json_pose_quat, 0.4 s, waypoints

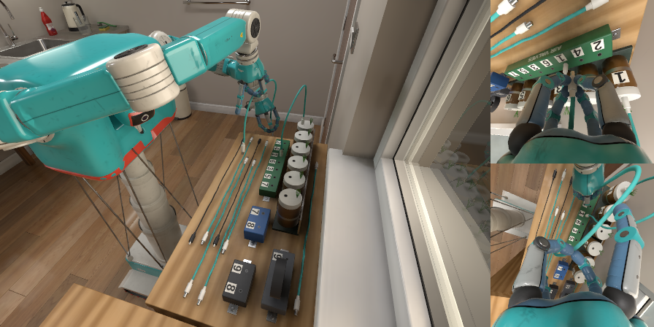R 437 147 335, 3 31 -95, 93 -36 -8, 0, tips 0 -7 112, 75 0 122, 0 7 113, -81 0 120. L 474 283 129, 42 -19 -89, -28 90 -33, 7, tips 0 12 123, 11 0 122, 0 -8 122, -9 0 122. Base. Camera 628 -539 672, -24 72 -66, 96 29 -4
{"right": {"position": [0.437, 0.147, 0.335], "rotation": [0.120, -0.817, -0.554, -0.101], "gripper": 0.000, "thumb": [0.000, -0.007, 0.112], "index": [0.075, 0.000, 0.122], "middle": [0.000, 0.007, 0.113], "ring": [-0.081, 0.000, 0.120]}, "left": {"position": [0.474, 0.283, 0.129], "rotation": [0.193, -0.174, 0.956, -0.137], "gripper": 0.007, "thumb": [0.000, 0.012, 0.123], "index": [0.011, 0.000, 0.122], "middle": [0.000, -0.008, 0.122], "ring": [-0.009, 0.000, 0.122]}, "base": [0.000, 0.000, 0.000]}

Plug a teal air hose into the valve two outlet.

{"right": {"position": [0.464, 0.169, 0.279], "rotation": [0.171, -0.827, -0.519, -0.133], "thumb": [0.000, 0.001, 0.106], "middle": [0.000, -0.006, 0.102], "ring": [-0.084, 0.000, 0.117]}, "left": {"position": [0.505, 0.317, 0.116], "rotation": [0.145, -0.292, 0.941, -0.089], "gripper": 0.000, "thumb": [0.001, -0.009, 0.108], "index": [-0.018, 0.001, 0.100], "middle": [0.002, 0.019, 0.102], "ring": [0.016, 0.002, 0.104]}}
